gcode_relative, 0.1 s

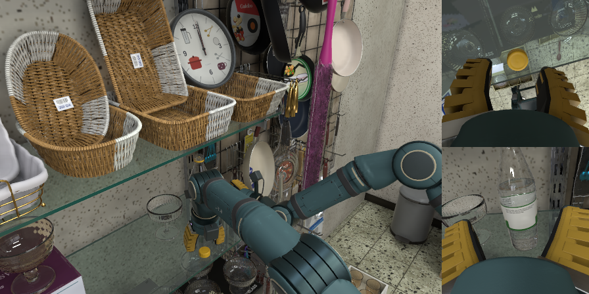R 805 -83 116, 99 17 -1, 17 -99 0, 79. L 749 43 51, 18 -8 -98, -42 -91 0, 51. Camera 217 520 661, 63 -65 -43, -72 -70 -1

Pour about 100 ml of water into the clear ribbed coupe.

T1 G91 G1 X0.5 Y-0.5 Z-1.0 A0.0 B0.0 C0.0 S78.0
T2 G91 G1 X0.0 Y0.1 Z0.0 A0.0 B0.0 C0.0 S50.0
